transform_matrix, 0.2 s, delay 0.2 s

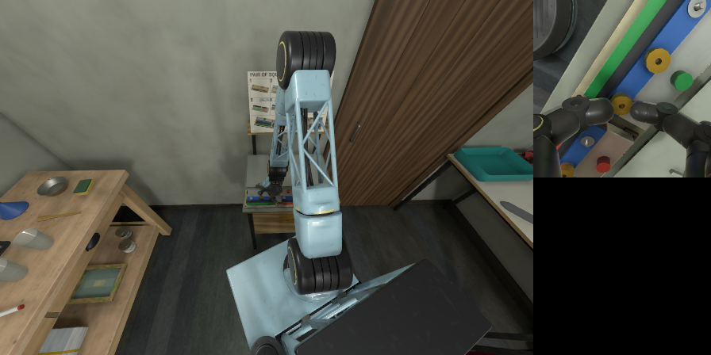R 511 -101 48, 11 3 -99, 98 16 11, 15, tips 0 -21 158, 30 107 170, 0 18 160, -30 105 172. Camera 9 171 936, 57 -27 -78, -43 -90 0
matrix: -0.163 0.981 0.107 0.511 0.987 0.162 0.025 -0.101 0.007 0.110 -0.994 0.048; gripper: 0.015; thumb: 0.000 -0.021 0.158; index: 0.030 0.107 0.170; middle: 0.000 0.018 0.160; ring: -0.030 0.105 0.172

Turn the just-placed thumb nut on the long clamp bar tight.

matrix: 0.588 0.804 0.084 0.510 0.809 -0.584 -0.065 -0.101 -0.003 0.106 -0.994 0.048; gripper: 0.000; thumb: 0.000 -0.016 0.155; index: 0.030 0.099 0.175; middle: 0.000 0.010 0.156; ring: -0.030 0.109 0.169
